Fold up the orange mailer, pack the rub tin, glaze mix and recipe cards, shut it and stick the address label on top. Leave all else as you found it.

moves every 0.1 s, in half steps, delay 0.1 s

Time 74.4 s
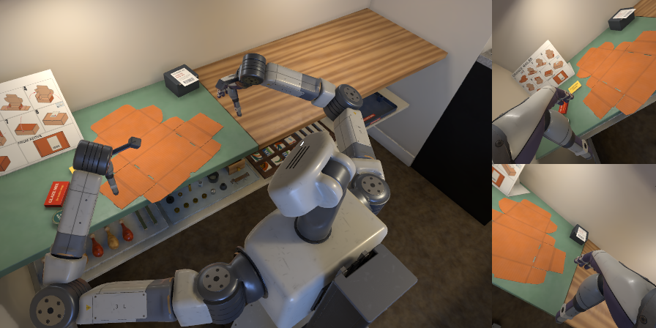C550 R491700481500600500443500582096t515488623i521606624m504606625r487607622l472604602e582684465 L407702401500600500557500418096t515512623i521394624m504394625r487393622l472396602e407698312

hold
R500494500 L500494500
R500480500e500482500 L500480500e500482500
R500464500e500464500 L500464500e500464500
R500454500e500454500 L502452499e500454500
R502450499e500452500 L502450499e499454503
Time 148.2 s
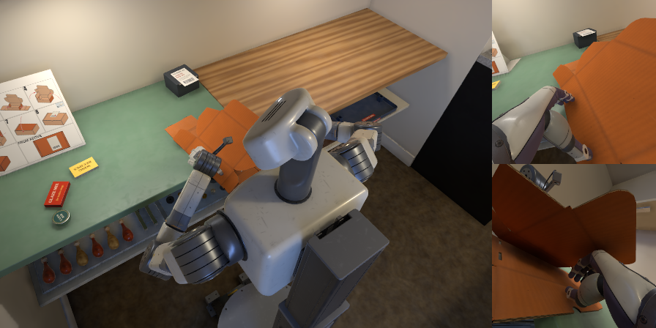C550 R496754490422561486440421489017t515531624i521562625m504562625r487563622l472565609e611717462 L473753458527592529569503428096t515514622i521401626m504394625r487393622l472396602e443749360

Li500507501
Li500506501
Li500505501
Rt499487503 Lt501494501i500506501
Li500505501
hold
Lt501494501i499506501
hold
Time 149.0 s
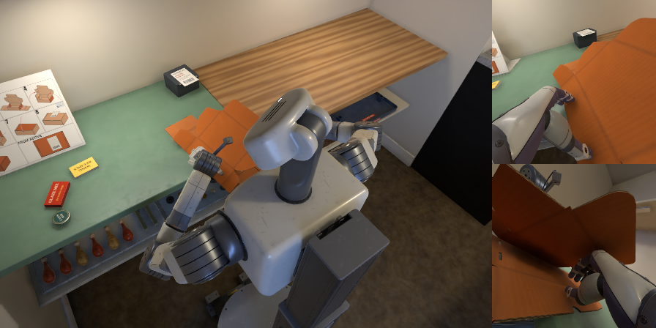C550 R496754490422561487440421489016t515532625i521562625m504562625r487563622l472565609e611717462 L473753458527592529569503428096t516513622i521401626m504394625r487393622l472396602e443749360

hold
Li500507502
Rt499486501 Li500508502
Li500506501
Li500505501
Lt500494502i500504501
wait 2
Li500503500
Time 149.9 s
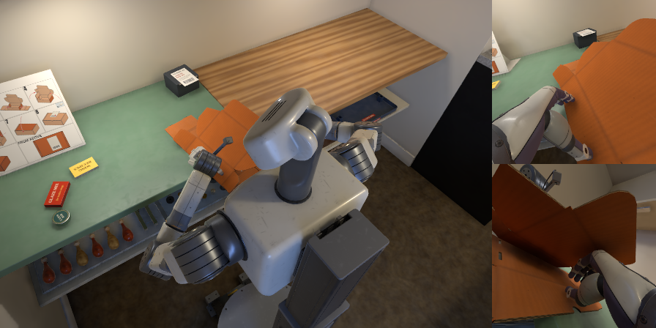C550 R496754490422561487440421489016t515531624i521562625m504562625r487563622l472565609e611717462 L473753458527592529569503428096t516513622i521402626m504394625r487393622l472396602e443749360

Rt500487502 Li500501500
Lt500494501
Lt499494501i500503501
Li500502501
Li500502500
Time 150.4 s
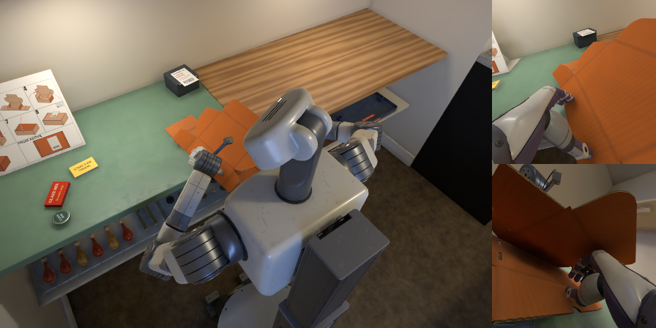C550 R496754490422561487440421489016t515531624i521562625m504562625r487563622l472565609e611717462 L474753458527592529569503428096t516512622i521401626m504394625r487393622l472396602e443749360

Rt500488502 L505522507i500501500
L505524507498500501500i500500499
L505524507498502501500i501497499
L505526507498502501500i501495498
L505528507498502501500i501494498
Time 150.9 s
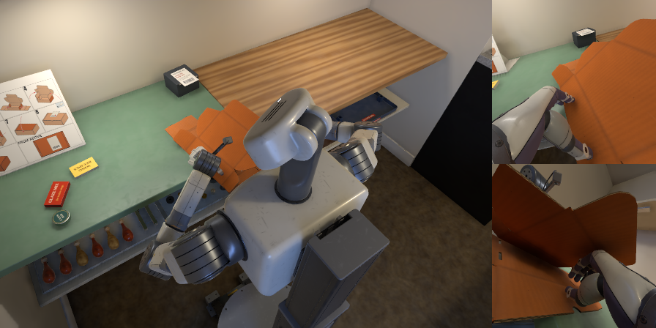C550 R496754490422561487440421489016t515531624i521562625m504562625r487563622l472565609e611717462 L474753458528592529569502427096t516513622i520402626m504394625r487393622l472396602e443749360

L505530507496502501500i501493497
Li501492497
Lt497495501i502491497
Rt501489502 L502514506500500500500i502491497
L495490503503500498500i502490496m501501501
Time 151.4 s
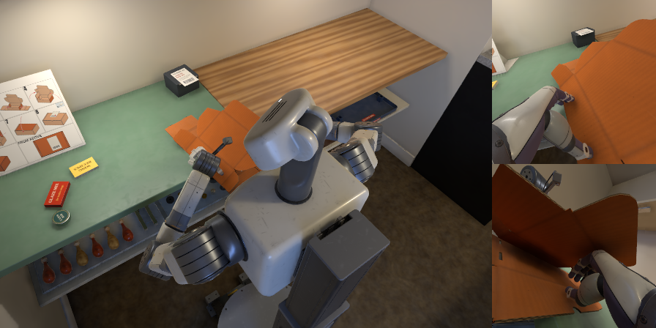C550 R496754490422561487440421489016t514531624i521562625m504562625r487563622l472565609e611717462 L474753458528592528568502427096t517512622i521399626m504393625r487393622l472396602e443748360

L491472501512498492500t496495501i501491497
Rt500488502 L491460497519500482500m500501500e488502472
Rt499487502 L478466479520502476500i500497499e476504446
L456472460519504478500t502500501i499502501
Rt498487502 L441480441514510481500t502503500m500499500
